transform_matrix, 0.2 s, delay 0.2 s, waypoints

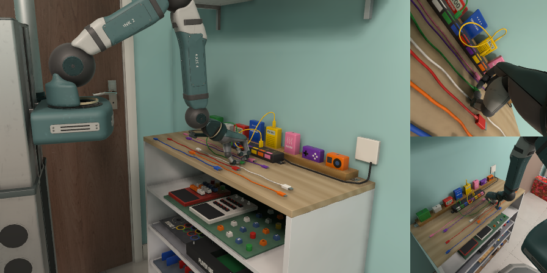R 569 29 5, 29 -15 -95, 93 26 24, 1, tips 17 34 106, 19 57 108, 6 44 66. Base. Camera 89 -1000 376, 31 92 -24, 95 -32 1
matrix: -0.211 0.934 0.289 0.569 0.953 0.262 -0.151 0.029 -0.217 0.244 -0.945 0.005; gripper: 0.001; thumb: 0.017 0.034 0.106; index: 0.019 0.057 0.108; middle: 0.006 0.044 0.066
base: 0.000 0.000 0.000

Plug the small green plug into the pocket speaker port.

matrix: -0.209 0.934 0.289 0.569 0.953 0.261 -0.153 0.029 -0.218 0.244 -0.945 0.015; thumb: 0.018 0.041 0.103; index: 0.019 0.050 0.104; middle: 0.006 0.045 0.063
